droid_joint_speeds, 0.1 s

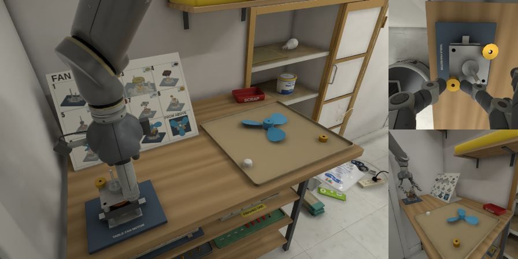R joints -53 60 -11 79 1 50 25, 514 461 114, 0 0 -100, 100 -3 0, 22, tips 0 -24 176, 30 105 172, 0 21 178, -30 103 173. Torso joints 903. Base. Camera 117 463 488, 78 -32 -55, -41 -91 -5

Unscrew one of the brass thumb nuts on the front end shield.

[-0.29, 0.07, -0.47, 0.00, 0.55, 0.11, 1.64, 0.83, 0.000, 0.000, 0.000, 0.000, 0.000, 0.000, 0.000, 0.000, 0.000, 0.000, 0.000, 0.000, 0.000, 0.000, 0.000, 0.00]
